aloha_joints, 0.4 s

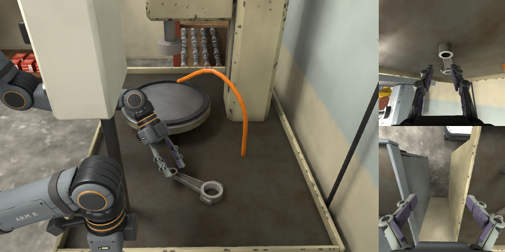R joints 24 0 88 0 -112 0, 532 -217 145, 0 0 -100, 0 100 0, 106. L joints 19 4 69 36 -61 -54, 626 140 57, 47 -46 -75, 69 73 -1, 42. Torso joints 790. Camera 665 -543 723, 1 80 -60, 100 -1 0
[0.329, 0.064, 1.211, 0.625, -1.061, -0.937, 0.39, 0.420, -0.001, 1.533, -0.003, -1.951, -0.001, 1.00, 0.790]

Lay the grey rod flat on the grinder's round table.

[0.541, -0.052, 0.949, 0.274, -1.046, -0.656, 0.39, 0.419, -0.001, 1.534, -0.002, -1.952, -0.001, 1.00, 0.790]
